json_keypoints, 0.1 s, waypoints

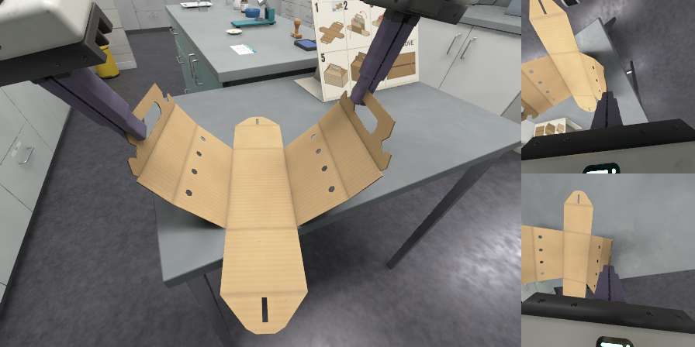R 500 -208 165, 1 18 -98, -6 -98 -18, 1. L 430 142 164, 41 -19 -89, 5 98 -18, 1. Base. Head -5 44. Camera 152 -7 335, 72 -6 -69, -9 -100 0
{"right": {"points": [499.0, -229.2, 282.9, 500.8, -197.3, 166.8, 499.6, -218.1, 163.0]}, "left": {"points": [380.7, 164.2, 270.8, 430.4, 151.9, 161.7, 429.3, 131.2, 165.6]}, "base": [0.0, 0.0, 0.000], "head": [-0.090, 0.767]}

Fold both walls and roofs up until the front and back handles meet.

{"right": {"points": [504.2, -164.9, 307.5, 505.0, -158.2, 187.3, 504.0, -178.2, 187.8]}, "left": {"points": [375.1, 102.6, 294.2, 426.3, 113.0, 185.7, 425.2, 92.6, 185.1]}, "base": [-0.3, -0.1, 0.000], "head": [-0.092, 0.766]}
